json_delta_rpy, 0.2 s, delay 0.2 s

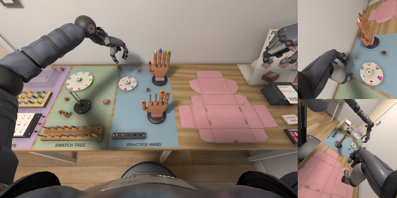R 439 -404 320, 1 1 -100, 6 100 1, 14, tips 17 26 106, 17 67 108, 6 43 74, -10 40 66, -21 39 60. L 666 149 163, -1 0 -100, -72 69 0, 33, tips 15 -23 124, 24 -70 125, 6 -71 125, -10 -41 66, -21 -39 59. Base. Head 0 56. Camera 121 -1 590, 56 0 -83, 0 -100 0

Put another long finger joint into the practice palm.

{"right": {"position": {"x": 0.1, "y": -0.4, "z": 0.0}}, "left": {"position": {"x": 25.4, "y": -28.9, "z": -27.2}, "rotation": {"roll": 0.0, "pitch": 0.0, "yaw": 4.6}, "grip": 0.25, "thumb": {"thumb_x": 0.0, "thumb_y": -1.9, "thumb_z": -0.4}, "index": {"index_x": 0.0, "index_y": 1.2, "index_z": -0.6}, "middle": {"middle_x": 0.0, "middle_y": 1.1, "middle_z": -0.7}, "ring": {"ring_x": 0.0, "ring_y": 0.3, "ring_z": -1.1}, "little": {"little_x": -0.4, "little_y": 0.0, "little_z": -1.3}}}
